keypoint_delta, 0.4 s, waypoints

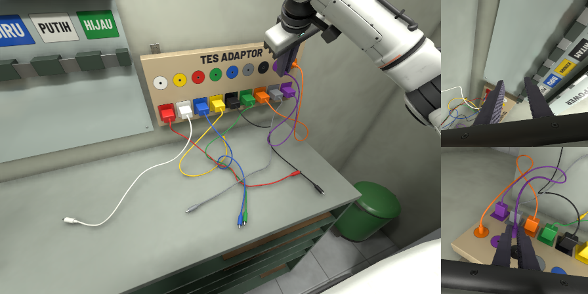R 188 219 572, 15 83 54, -84 40 -36, 11. L -491 255 169, 14 12 98, -56 -81 18, 40. Base. Head -22 43. Camera 502, 0 68 73, 100 0 0

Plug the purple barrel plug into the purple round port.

R516513554502501496519494505 L500500500 B500500500 E504500
